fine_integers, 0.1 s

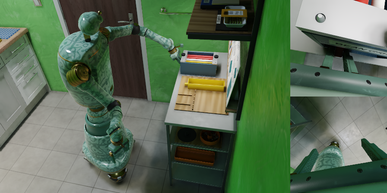R 321 -472 -3, 0 0 -100, -50 -86 0, 110. L 619 466 31, 53 -5 -84, -9 -100 0, 23. Base. Camera 751 -1354 1255, -19 73 -65, 98 17 -10
32147,-47197,-302,-30310,8170,-6,11000,61852,46639,3084,29859,-1412,8698,2291,0,0,0

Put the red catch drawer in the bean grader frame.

32138,-47210,-307,-30307,8169,-3,11000,61931,46554,3124,29853,-1435,8703,3637,1,2,-1
